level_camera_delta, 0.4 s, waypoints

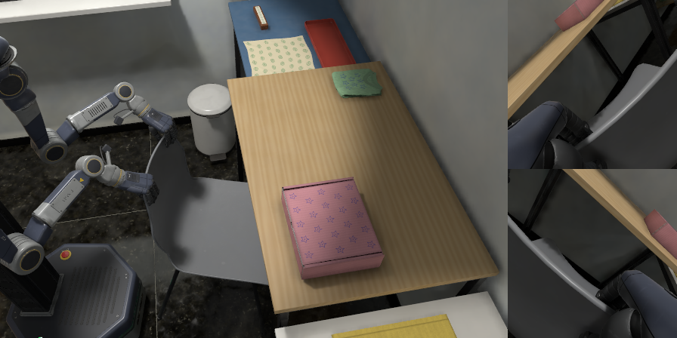R -362 1202 866, 13 99 -1, 98 -13 14, 3, tips 13 29 124, 21 47 123, 4 48 123, -12 48 120, -27 49 108. L -334 1204 1102, 14 99 -7, -92 15 36, 3, tips 16 -32 124, 22 -49 124, 3 -50 124, -12 -51 121, -27 -51 109. Base. Camera 1996, -1 78 63, 100 1 0

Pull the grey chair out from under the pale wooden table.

R490527469504500497497t508546478i498485492m501494497r501497499l500500500 L488515471505500498497t505458478i497519489m502510494r500504498l502502499 B500500500
